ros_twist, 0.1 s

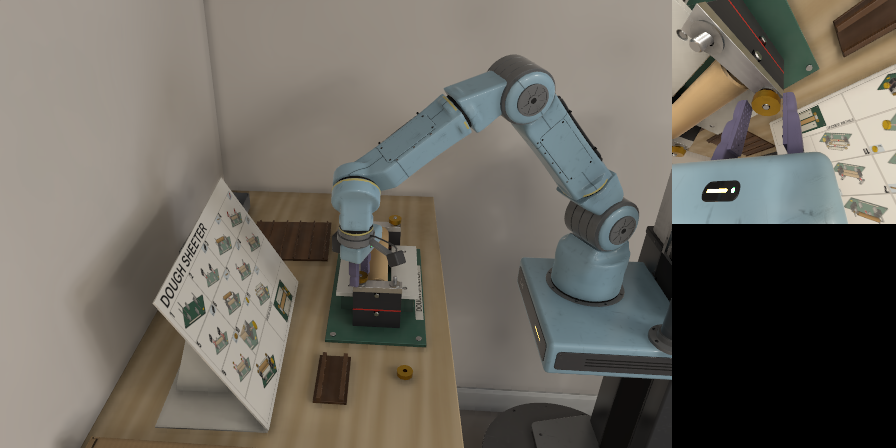R 570 207 129, 0 0 -100, 38 93 0, 38. Base. Camera 521 1126 783, 8 -86 -50, -100 -9 -1

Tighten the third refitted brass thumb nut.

twist: {linear: {x: -0.043, y: 0.002, z: 0.001}, angular: {x: -0.06, y: 0.04, z: 2.21}}
gripper: {position: 0.038}
cmd_vel: {linear: {x: 0.000, y: 0.000}, angular: {z: 0.00}}
